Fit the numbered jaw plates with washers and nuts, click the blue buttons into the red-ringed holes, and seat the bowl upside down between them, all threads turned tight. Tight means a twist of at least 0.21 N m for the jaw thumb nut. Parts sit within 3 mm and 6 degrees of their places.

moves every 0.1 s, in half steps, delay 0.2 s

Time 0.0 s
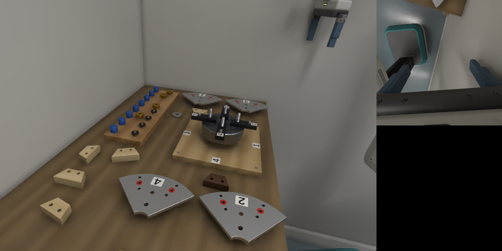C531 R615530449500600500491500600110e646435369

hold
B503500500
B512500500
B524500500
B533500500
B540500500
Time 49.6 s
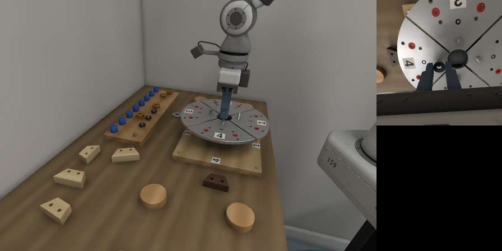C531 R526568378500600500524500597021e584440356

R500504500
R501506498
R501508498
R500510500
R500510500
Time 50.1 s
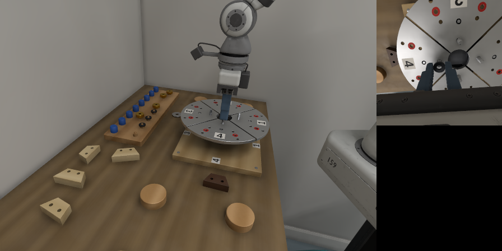C531 R526569377500600500524500597021e583440357

R500510500
R500508500
R502510501
R502510501
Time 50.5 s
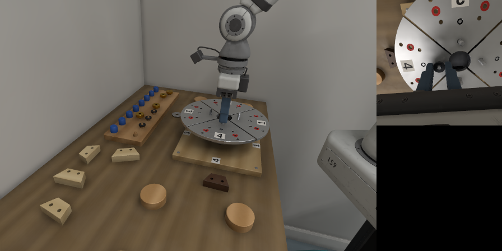C531 R526571377500600500524500597021e582440357

R500510500
R500510500
R500506500
R500502500
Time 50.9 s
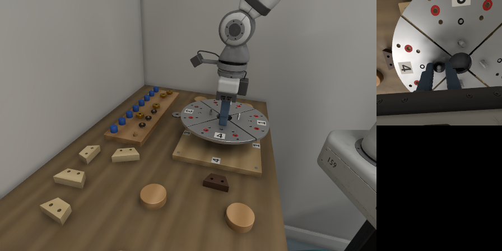C531 R526573377500600500524500597021e580441358

hold
hold
R500500500500500500511
hold
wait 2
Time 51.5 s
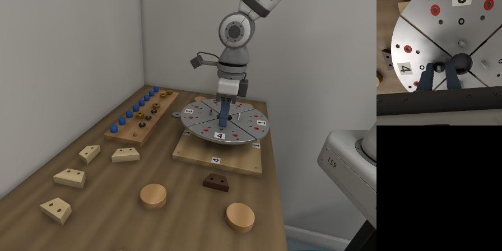C531 R526574377500600500524500597021e579442358

hold
hold
R500490500
R500474500
R493462503
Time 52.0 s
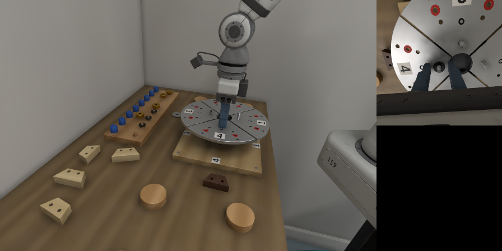C531 R526574377500600500524500597032e579442358

R479460508
R453470518
R427486527
R406500534
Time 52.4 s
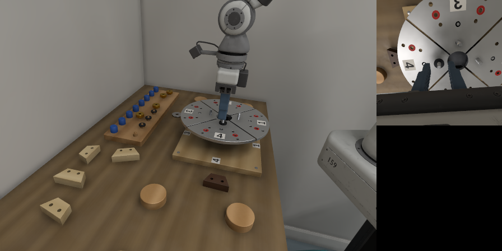C531 R523566379500600500524500597032e582440357

R397504537
R397508537
R399516538
R401526538
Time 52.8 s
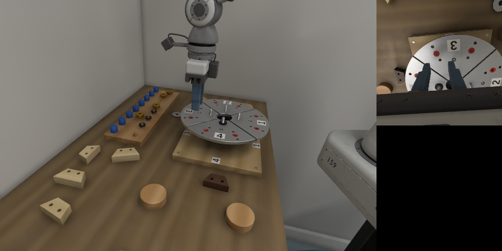C531 R505565385500600500524500597032e571446361

R404536537
R408544535
R412548532
R428548526
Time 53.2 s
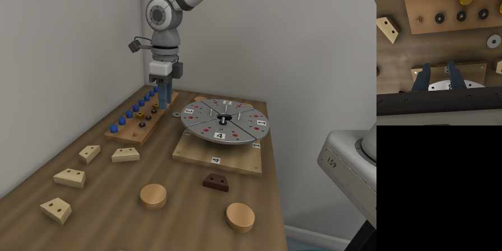C531 R483570393501600500524500597032e555459367

R454546517
R479536508
R493522503
R499512502
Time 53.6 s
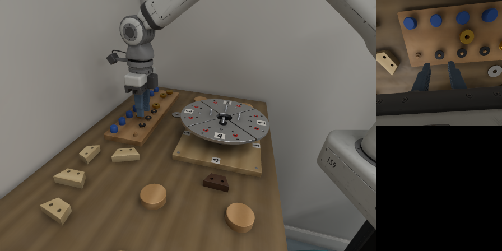C531 R468581398501600500524500597032e543475371

R500506500
hold
hold
hold
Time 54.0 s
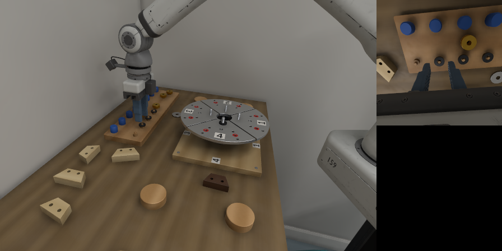C531 R467585399500600500524500597032e541477372

R502510501
R502522501
R502528501
R500522500
